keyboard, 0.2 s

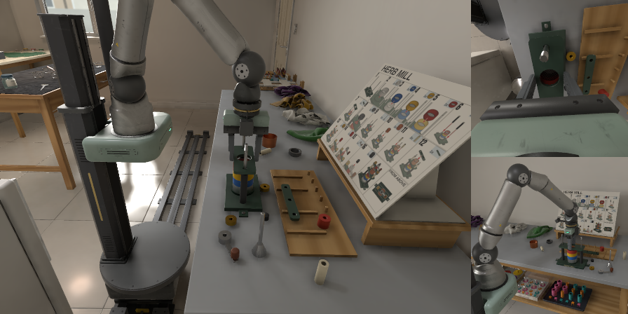R 33 319 607, 0 100 0, 100 0 0, 55. Base. Camera 1240, 1 47 88, 100 -3 0

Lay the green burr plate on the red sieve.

> f7 x10
